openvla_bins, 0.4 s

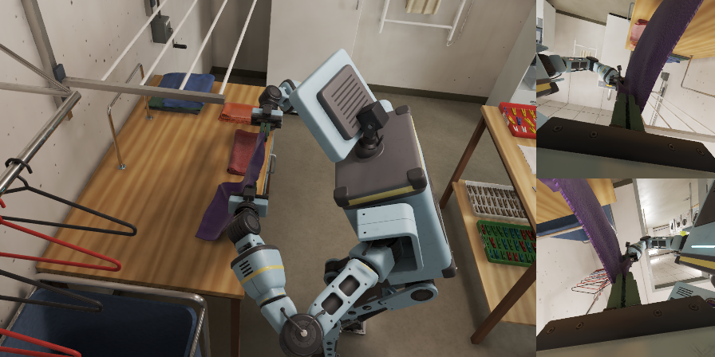R -16 -143 1475, -11 79 -60, 99 11 -3, 4. L -49 23 1306, 8 -54 84, -99 -11 2, 3. Base. Camera 1994, 6 -72 -69

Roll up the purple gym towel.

128 128 128 128 128 128 13 128 128 128 128 128 128 5 89 128 128
